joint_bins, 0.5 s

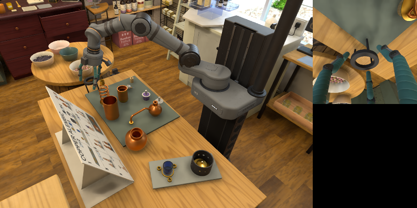R joints 65 -28 50 62 -15 64 -51, 563 -463 903, 21 -12 -97, 10 99 -10, 100. Torso joints 705. Base. Camera 827 571 1641, -43 -61 -67, -83 56 1

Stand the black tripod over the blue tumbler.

127 128 128 128 126 128 130 97 128 128 128 128
